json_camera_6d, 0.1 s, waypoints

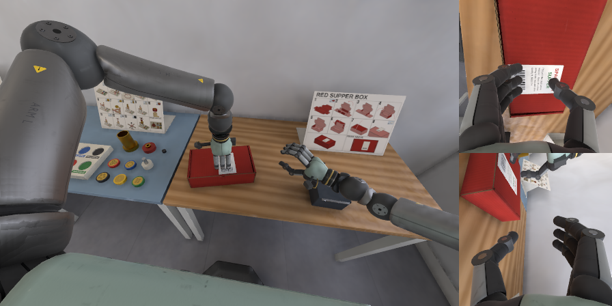R 220 16 607, -77 -42 48, -1 -74 -67, 60, tips 0 -39 145, 23 38 146, 0 39 146, -23 38 146. L -33 25 658, -2 55 83, -10 -83 55, 45, tips 0 32 145, 23 -30 147, 0 -30 147, -23 -30 147. Base. Camera 631, 0 -67 -75
{"right": {"position": [0.220, 0.016, 0.607], "rotation": [-0.638, 0.526, -0.563, -0.014, -0.738, -0.674], "gripper": 0.060, "thumb": [0.000, -0.039, 0.145], "index": [0.023, 0.038, 0.146], "middle": [0.000, 0.039, 0.146], "ring": [-0.023, 0.038, 0.146]}, "left": {"position": [-0.033, 0.025, 0.658], "rotation": [-0.995, 0.069, -0.073, -0.098, -0.830, 0.550], "gripper": 0.045, "thumb": [0.000, 0.032, 0.145], "index": [0.023, -0.030, 0.147], "middle": [0.000, -0.030, 0.147], "ring": [-0.023, -0.030, 0.147]}, "base": [0.000, 0.000, 0.000]}

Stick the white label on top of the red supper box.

{"right": {"position": [0.220, 0.016, 0.607], "rotation": [-0.638, 0.526, -0.562, -0.014, -0.738, -0.675], "gripper": 0.061, "thumb": [0.000, -0.040, 0.145], "index": [0.023, 0.037, 0.146], "middle": [0.000, 0.039, 0.146], "ring": [-0.023, 0.038, 0.146]}, "left": {"position": [-0.021, 0.041, 0.674], "rotation": [-0.995, 0.069, -0.068, -0.095, -0.831, 0.548], "gripper": 0.045, "thumb": [0.000, 0.032, 0.145], "index": [0.023, -0.030, 0.147], "middle": [0.000, -0.031, 0.147], "ring": [-0.023, -0.030, 0.147]}, "base": [0.000, 0.000, -0.001]}
